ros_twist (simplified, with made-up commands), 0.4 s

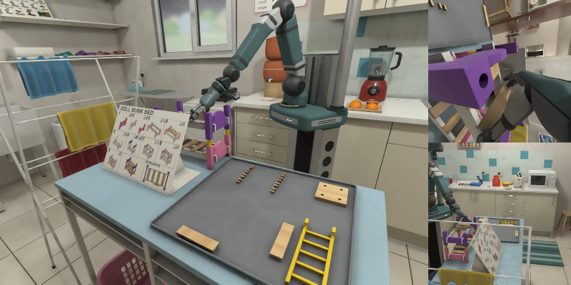R 575 0 206, 39 -45 -80, 77 64 1, 96, tips 15 -18 119, 24 125 113, 4 114 121. Base. Camera 850 930 462, -32 -87 -37, -93 36 -4

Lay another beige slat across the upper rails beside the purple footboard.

twist: {linear: {x: -0.003, y: -0.003, z: -0.007}, angular: {x: -0.01, y: 0.05, z: -0.01}}
gripper: {position: 0.096}
thumb: {thumb_x: 0.000, thumb_y: 0.000, thumb_z: 0.000}
index: {index_x: 0.000, index_y: 0.000, index_z: 0.000}
middle: {middle_x: 0.000, middle_y: 0.000, middle_z: 0.000}
cmd_vel: {linear: {x: 0.000, y: 0.000}, angular: {z: 0.000}}
